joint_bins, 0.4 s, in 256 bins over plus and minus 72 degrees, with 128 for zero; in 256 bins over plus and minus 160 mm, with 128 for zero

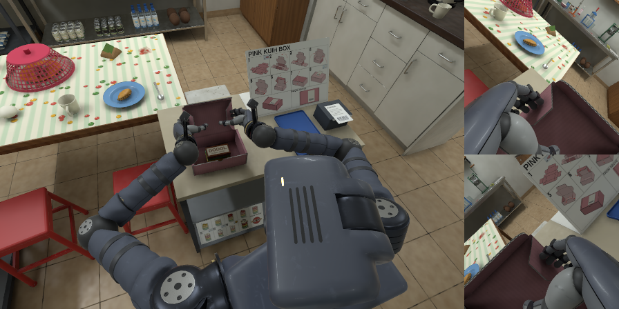R joints 64 33 -66 116 16 -82 151, 621 -56 948, 64 65 -41, 63 -75 -21, 68, tips 15 6 124, 21 90 125, 4 89 125, -13 90 121, -27 88 109. L joints 64 38 -64 115 21 -72 145, 627 66 950, 57 -72 -41, -71 -68 21, 68, tips 15 -7 124, 21 -90 125, 4 -91 125, -13 -91 122, -28 -89 109. Torso joints 568. Base. Camera 2 169 1596, 56 -22 -80, -34 -94 3

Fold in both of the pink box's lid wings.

127 139 131 135 136 139 125 165 128 128 128 128 126 128 128 127 128 128 126 128 128 128 128 127 138 130 132 137 139 123 167 128 128 128 128 129 128 128 129 128 128 129 128 128 128 128 127 128 128 128
